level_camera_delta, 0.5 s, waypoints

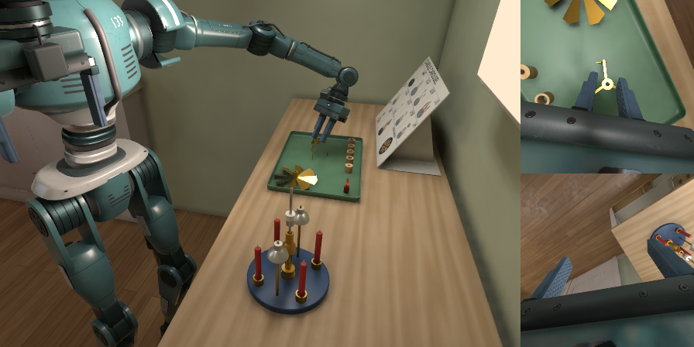R -265 194 415, 0 100 0, 56 0 83, 110. L 191 521 1061, -39 89 -26, -56 -1 83, 28. Base. Camera 598, -1 53 85, 100 1 0

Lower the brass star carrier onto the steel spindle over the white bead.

L500500500500500500472 B500500500
